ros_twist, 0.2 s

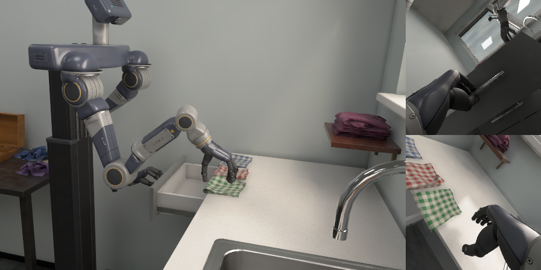R 536 -152 1001, 0 0 -100, 91 42 0, 65, tips 15 7 124, 21 87 126, 4 86 125, -12 87 122, -28 89 109. L 212 183 802, 93 0 -37, -37 5 -93, 0, tips 16 -41 124, 22 -53 125, 2 -49 125, -13 -53 122, -27 -54 109. Base. Camera 749 -1254 1442, -23 94 -25, 97 25 5

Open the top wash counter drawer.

right_twist: {linear: {x: 0.000, y: -0.002, z: 0.000}, angular: {x: 0.00, y: 0.00, z: 0.00}}
right_gripper: {position: 0.065}
right_thumb: {thumb_x: 0.000, thumb_y: 0.000, thumb_z: 0.000}
right_index: {index_x: 0.000, index_y: 0.000, index_z: 0.000}
right_middle: {middle_x: 0.000, middle_y: 0.000, middle_z: 0.000}
right_ring: {ring_x: 0.000, ring_y: 0.000, ring_z: 0.000}
right_little: {little_x: 0.000, little_y: 0.000, little_z: 0.000}
left_twist: {linear: {x: -0.026, y: 0.000, z: 0.000}, angular: {x: -0.01, y: 0.03, z: 0.00}}
left_gripper: {position: 0.000}
left_thumb: {thumb_x: 0.000, thumb_y: 0.000, thumb_z: 0.000}
left_index: {index_x: 0.000, index_y: 0.000, index_z: 0.000}
left_middle: {middle_x: 0.000, middle_y: 0.000, middle_z: 0.000}
left_ring: {ring_x: 0.000, ring_y: 0.000, ring_z: 0.000}
left_little: {little_x: 0.000, little_y: 0.000, little_z: 0.000}
cmd_vel: {linear: {x: 0.000, y: 0.000}, angular: {z: 0.00}}
